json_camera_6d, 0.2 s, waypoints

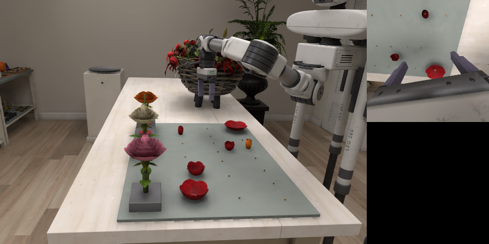R 98 -116 1229, -1 97 25, -32 -24 92, 110. Base. Camera 1381, 4 -94 -33
{"arm": {"position": [0.098, -0.116, 1.229], "rotation": [-0.946, 0.070, -0.315, -0.323, -0.239, 0.916], "gripper": 0.110}, "base": [0.000, 0.000, 0.000]}

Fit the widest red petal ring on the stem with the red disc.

{"arm": {"position": [0.137, -0.102, 1.255], "rotation": [-0.946, 0.080, -0.315, -0.325, -0.240, 0.915], "gripper": 0.110}, "base": [0.000, 0.000, 0.000]}
